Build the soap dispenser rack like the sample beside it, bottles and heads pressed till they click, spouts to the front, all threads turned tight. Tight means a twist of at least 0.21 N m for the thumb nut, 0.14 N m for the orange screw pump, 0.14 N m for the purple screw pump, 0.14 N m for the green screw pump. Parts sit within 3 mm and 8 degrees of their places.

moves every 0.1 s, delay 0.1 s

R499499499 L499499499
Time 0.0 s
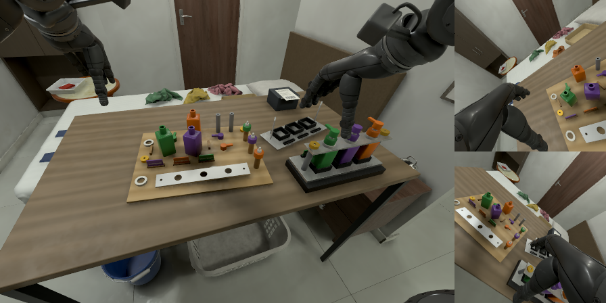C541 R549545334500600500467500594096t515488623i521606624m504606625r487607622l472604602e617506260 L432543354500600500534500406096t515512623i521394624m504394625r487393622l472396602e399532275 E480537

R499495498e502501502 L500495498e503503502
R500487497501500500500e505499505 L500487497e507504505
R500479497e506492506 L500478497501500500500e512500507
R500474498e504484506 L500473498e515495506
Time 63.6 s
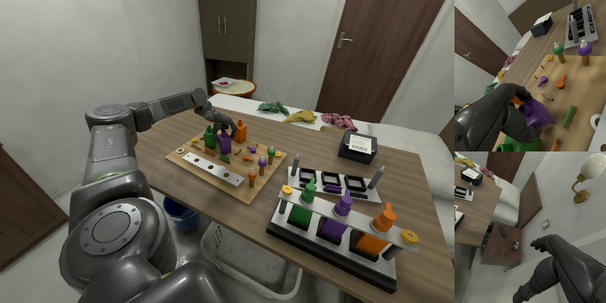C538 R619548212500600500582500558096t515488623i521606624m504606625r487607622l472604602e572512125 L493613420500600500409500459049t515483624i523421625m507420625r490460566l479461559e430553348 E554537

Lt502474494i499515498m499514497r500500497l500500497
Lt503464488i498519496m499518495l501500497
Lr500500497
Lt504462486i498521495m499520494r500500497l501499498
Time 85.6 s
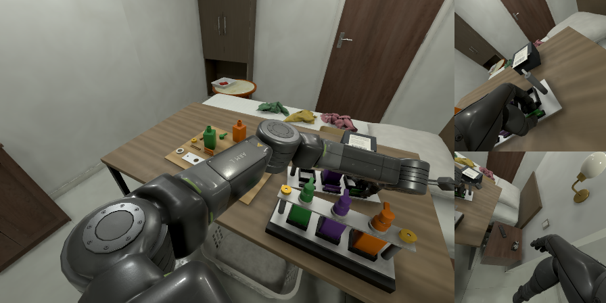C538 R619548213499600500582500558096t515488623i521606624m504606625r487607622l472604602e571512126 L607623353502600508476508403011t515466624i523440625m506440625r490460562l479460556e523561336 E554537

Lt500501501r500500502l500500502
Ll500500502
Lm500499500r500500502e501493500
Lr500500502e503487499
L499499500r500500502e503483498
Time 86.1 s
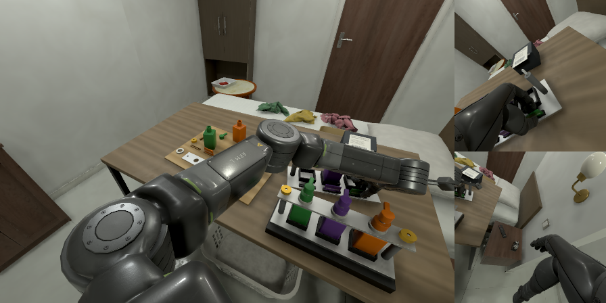C538 R619548213499600500582500558096t515488623i521606624m504606625r487607622l472604602e571512126 L607623353502600508476508403012t515467624i523440625m506440625r490460564l478461559e523560336 E554537

Le504483497
hold
hold
hold
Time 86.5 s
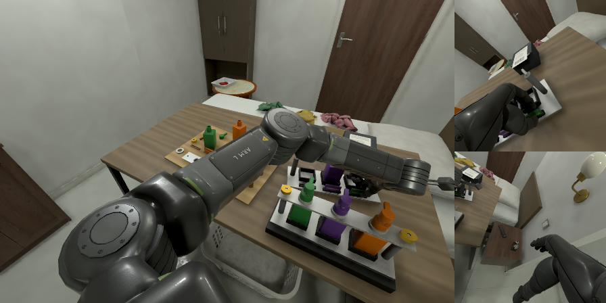C538 R619548213499600500582500558096t515488623i521606624m504606625r487607622l472604602e571512126 L607622353502600508476508403013t515467625i523440625m506439625r490460566l478461559e524554336 E554537

L498490501
L498480501t500501500i500498500m500499500
L495466502500502500500e493478506
L490457504499503500500e485472511
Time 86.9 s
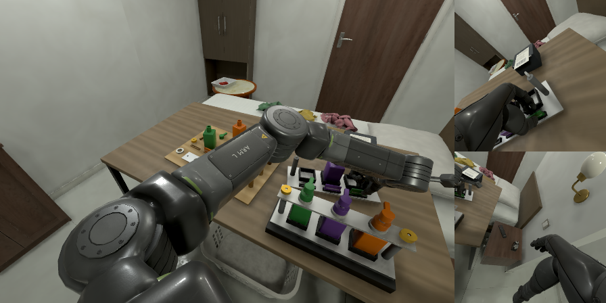C538 R619548213499600500582500558096t515488623i521606624m504606625r487607622l472604602e571512126 L607619353502600508476508403013t515467625i523439625m506439625r490460566l478461559e524552336 E554537

L480453509499504500500e476470517
L471456513499504500500
L462464518499504500500
L456472521499504501500
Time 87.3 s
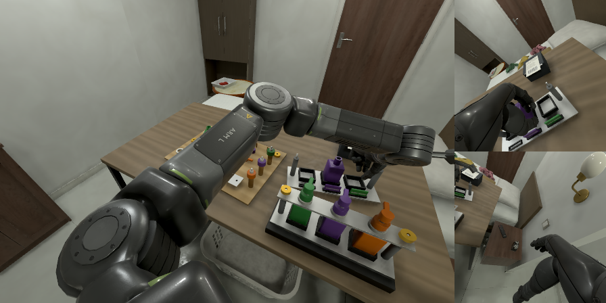C538 R619548213499600500582500558096t515488623i521606624m504606625r487607622l472604602e571512126 L600602356502600507471508405015t514468625i523438625m506438625r490460566l478461559e514541343 E554537

L452480523499504501500
L451487523499504500500e447494520
L449493524499503500500e445497517
L449495524499503501500e446499513
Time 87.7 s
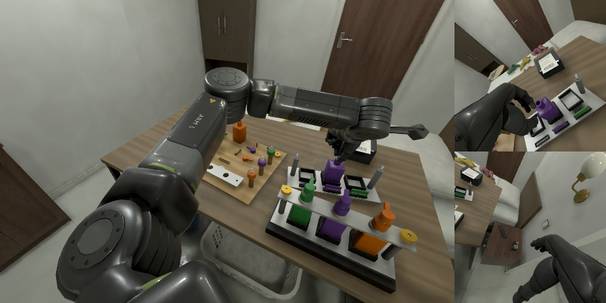C538 R619548212499600500582500558096t515488623i521606624m504606625r487607622l472604602e571512125 L582593365502600506466507406015t514468625i523438625m506438625r490460566l478461559e494537352 E554537

L450497524499504501500e444504510
L450501524499504501500e446506506
L449502524499504500500e444510503
L449503524499504500500e445511499
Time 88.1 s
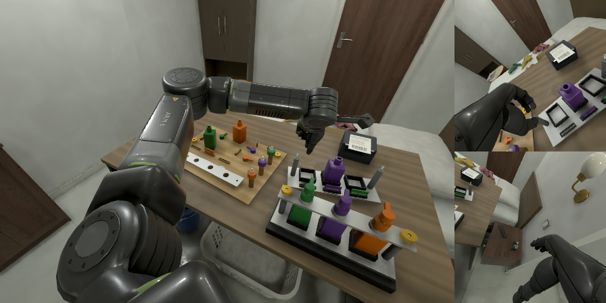C538 R619548212499600500582500558096t515488623i521606624m504606625r487607622l472604602e572512125 L561592375502600505461505408015t514468625i523438625m506438625r490460566l478461559e471538357 E554537

L449505524499504500500e447511495
L451508523499504501500
L451508524499504501500
L450508524499504501500
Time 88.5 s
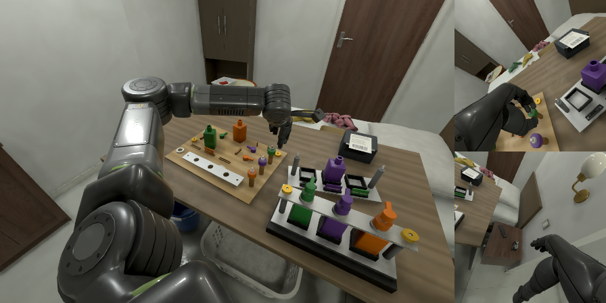C538 R619547212500600500582500558096t515488623i521606624m504606625r487607622l472604602e572512125 L541594384502600504455504411015t514468625i523438625m506438625r490460566l478461559e449542355 E554537

L450510523499504501500
L451511523499503500500
L452512523499503500500
L452512523500504501500
